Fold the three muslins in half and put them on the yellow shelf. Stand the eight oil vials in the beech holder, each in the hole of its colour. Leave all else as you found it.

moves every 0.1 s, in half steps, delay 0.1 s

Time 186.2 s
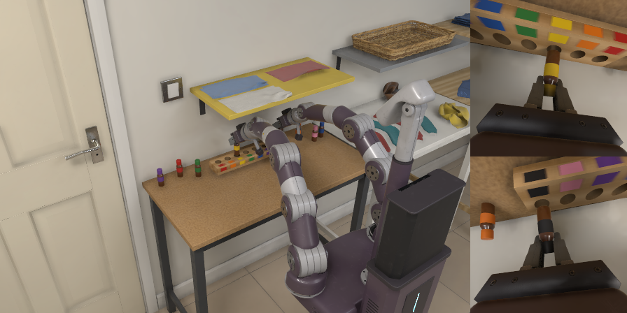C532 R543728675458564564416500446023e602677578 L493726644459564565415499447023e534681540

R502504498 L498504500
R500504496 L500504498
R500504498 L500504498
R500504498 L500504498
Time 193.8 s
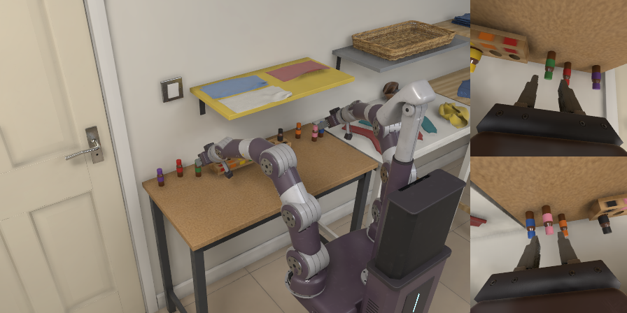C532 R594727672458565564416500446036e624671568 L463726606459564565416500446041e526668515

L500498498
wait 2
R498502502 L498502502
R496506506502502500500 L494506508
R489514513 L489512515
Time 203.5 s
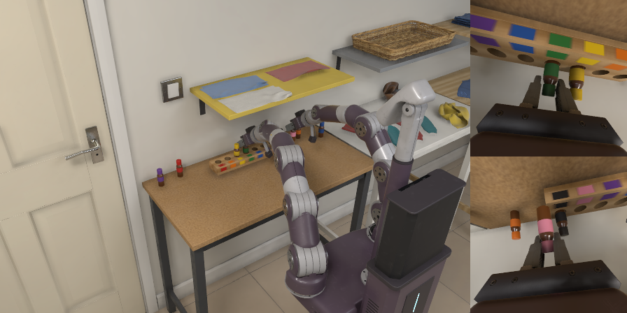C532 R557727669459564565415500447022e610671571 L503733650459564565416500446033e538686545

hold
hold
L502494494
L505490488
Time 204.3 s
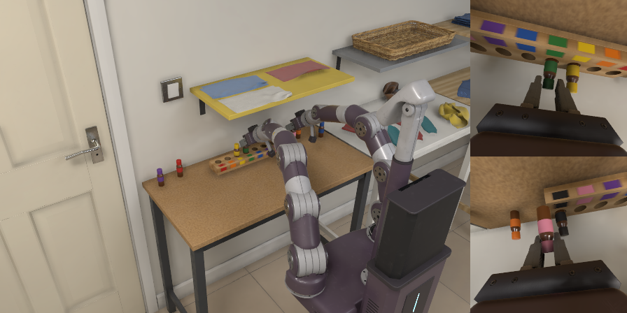C532 R557727669459564565415500447022e610671571 L507728645458564565416500446029e540680539

L517476473
L511484481
L505492490
hold
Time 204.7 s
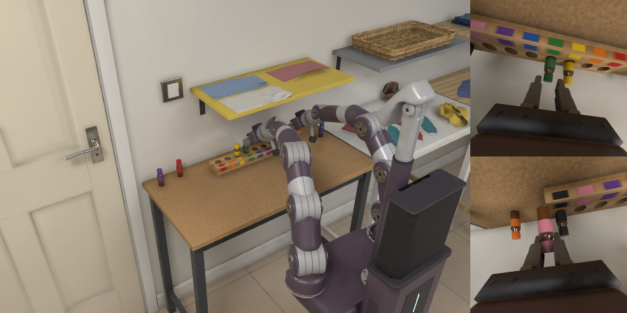C532 R557727669459564565415500447022e610671571 L509724640459564565416500446029e542677535

L500498498
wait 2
R498498496 L496498496
R492498494 L492498492
R485496489 L485498485
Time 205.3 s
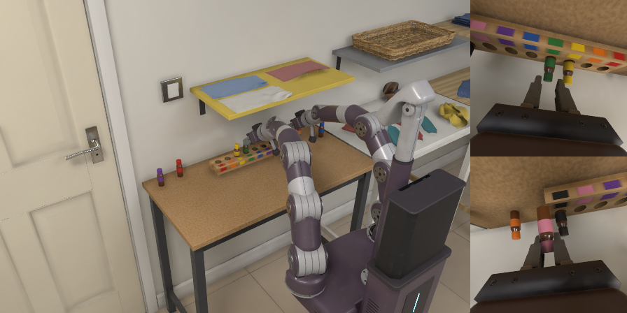C532 R556727669459564565415500447022e610671571 L509724640459564565416500446029e542676535

R479496483 L475500477
R473498479 L463500470
R467498476502498500500 L454498464
R465498476 L444498459
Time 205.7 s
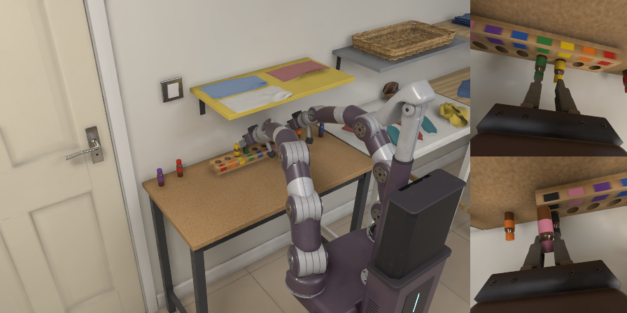C532 R551727665459564565415500447022e608671569 L502725635459564565416500446029e539674530

R467496478 L440500459500500500505
R469496482 L438500459
R471498484 L436500459
R471498488 L436500459
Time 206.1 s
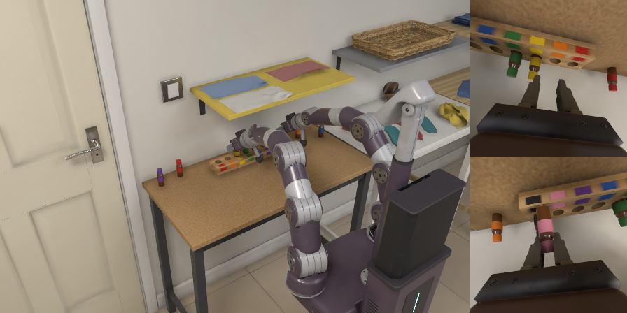C532 R544727662459564565416500446022e605671568 L489725627459564565415500447034e534671525

R472498495 L436498461500500498500
R478498499 L434496463
R482496503 L434500465498498500504
R486498507 L434500465
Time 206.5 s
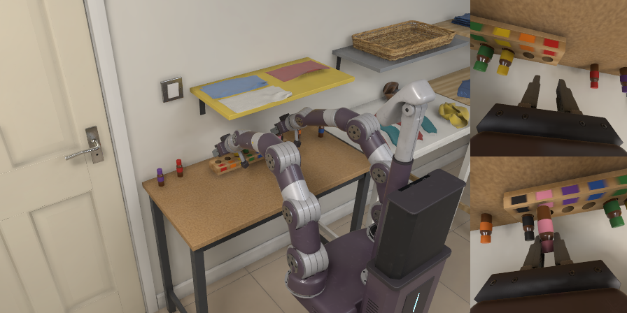C532 R538727661459564565416501446022e602673569 L475725619459564565415501447034e528670522

R487498511 L432498464500500500500
R489498515 L432498468
R489498517 L432498468500500500504
R489498515 L437500471
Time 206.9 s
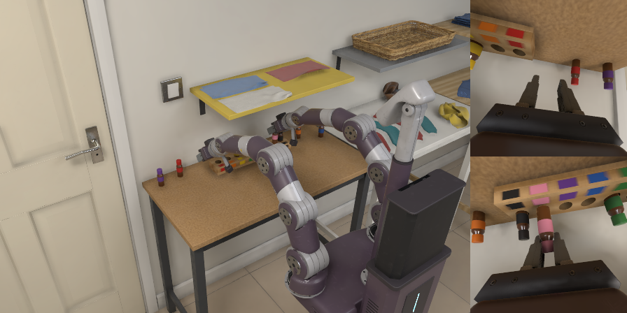C532 R535727664459564565416500446022e600675573 L459725612460565565416501446042e522672520

R491498514 L441498475
R495502510 L451498477
R498506508 L461498482
R498504504 L475500487
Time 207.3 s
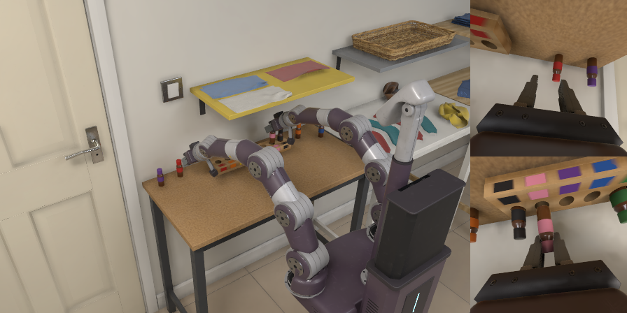C532 R533727667459564565416501446022e598677575 L447725607460565565416501446042e516674520

R500502502 L484498493
L494498496
hold
hold
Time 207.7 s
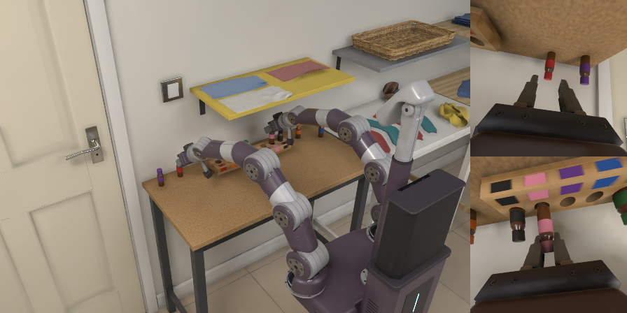C532 R533728668459563565416501446022e598677575 L444726606459565564416501446042e515675520

hold
hold
L502496500
hold
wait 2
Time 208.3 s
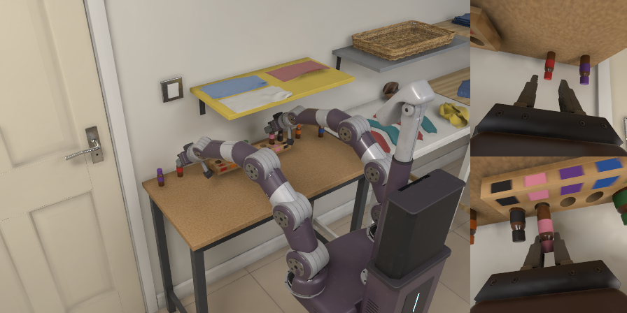C532 R533728668459563565416501446022e598677575 L444726606459565564416500446042e515675520

hold
R502498500
R502500500
R502502500
R502504500
R500506498
R500506498
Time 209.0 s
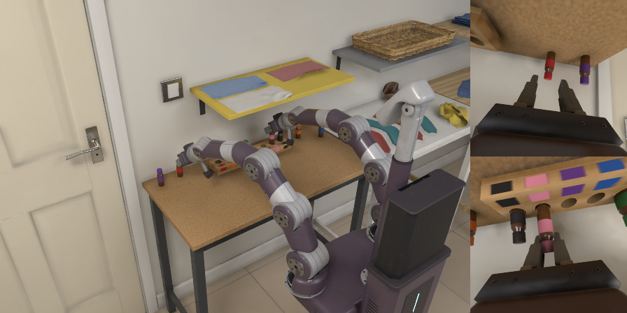C532 R533730668459564565416500446022e598678576 L444726606459565564416500446042e515675520

R502504498
R502504500
R502506500
R502508498
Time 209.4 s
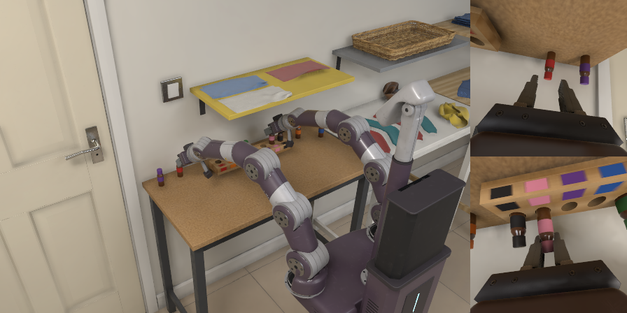C532 R533731668459564565416501446022e598678576 L444726606459565564416500446042e515675520

R502508498
R500508498
R500508498500500500505
R502506498
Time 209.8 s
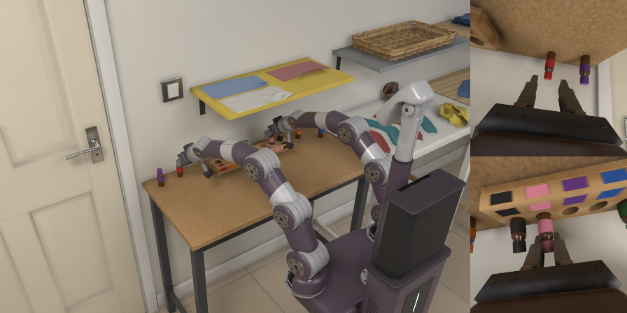C532 R533733668459563565416501446022e597679576 L444726606459565564416500446042e515675520

R502504498
R502502500
R502502500
R502502498
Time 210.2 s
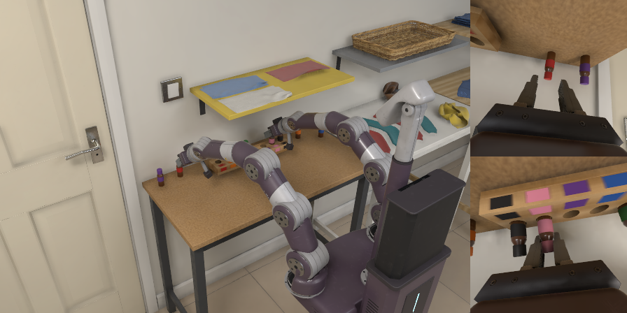C532 R533734668459563565416500446022e597679577 L444726606459565564416500446042e515675520

R502504498
hold
R502498500
hold
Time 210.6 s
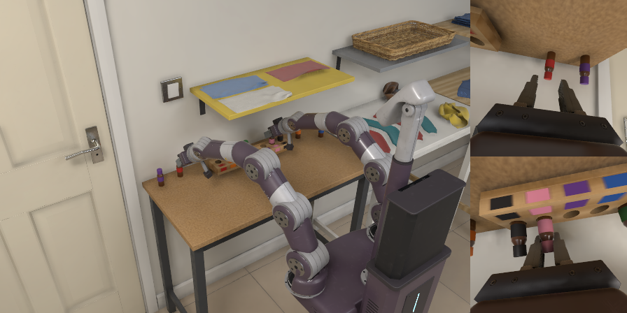C532 R533734668459563565416500446022e597679577 L444726606459565564416500446042e515675520

hold
hold
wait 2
R500498498500500500515
R500498498500500500507
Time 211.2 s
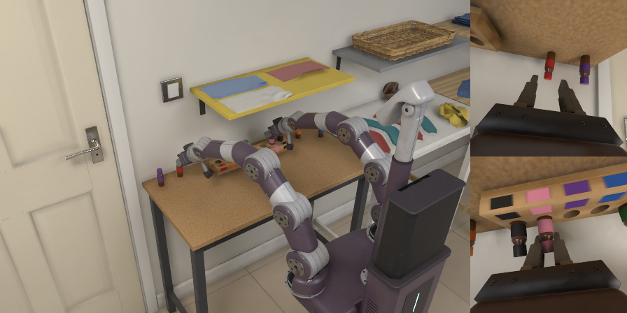C532 R533734668459564565416500446022e597679577 L444726606459565564416500446042e515675520

hold
R502498498500500500496
R504496496
R506492492
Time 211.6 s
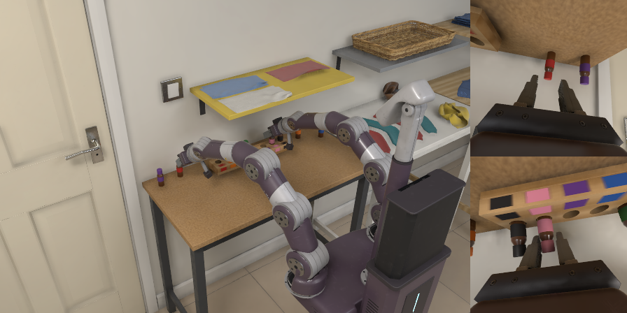C532 R533734668459564565416501446031e597679576 L444726606459565564416500446042e515675520

R511484483
R517476473
R522472467
R524470465500500500503
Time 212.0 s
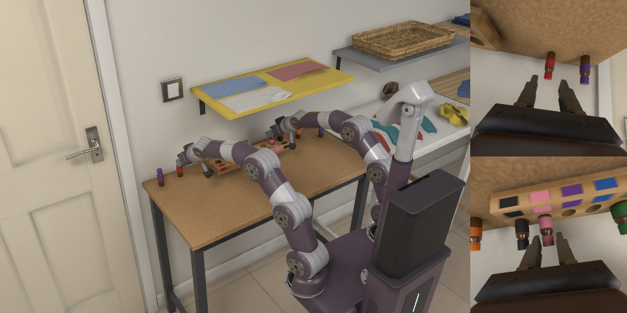C532 R536730663459563565416500446031e601675572 L444725606459565564416500446042e515675520

R520474471
R513482481500500500495
R507490488
hold
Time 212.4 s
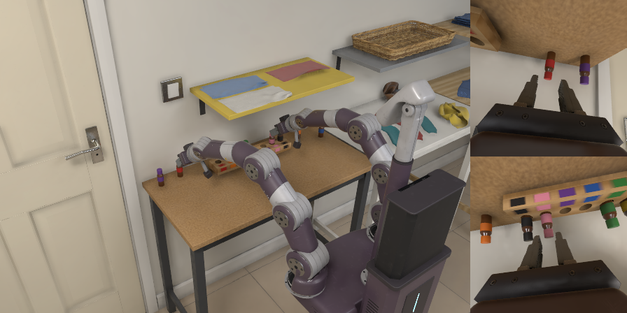C532 R539726659459563565416501446029e604671567 L444725606459565564416500446042e515675520

hold
R502498498
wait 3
R506498500
R510498503
